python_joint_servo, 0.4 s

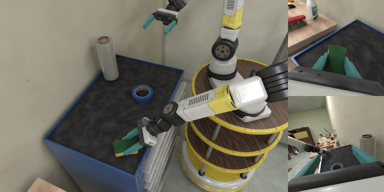R joints 42 -6 -9 135 76 84 44, 450 -235 266, 71 69 -13, 70 -72 1, 110. L joints 49 36 49 118 43 -21 103, 715 228 23, 76 -7 -64, -9 -100 0, 53. Camera 713 699 819, -13 -67 -73, -97 24 -5
right.servo_j([0.732, -0.097, -0.162, 2.351, 1.330, 1.469, 0.760])
right.gripper.move(0.110)
left.servo_j([0.859, 0.632, 0.863, 2.065, 0.759, -0.369, 1.805])
left.gripper.move(0.053)

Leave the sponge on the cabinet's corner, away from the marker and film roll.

left.servo_j([0.762, 0.632, 0.890, 2.130, 0.799, -0.493, 1.855])
left.gripper.move(0.051)
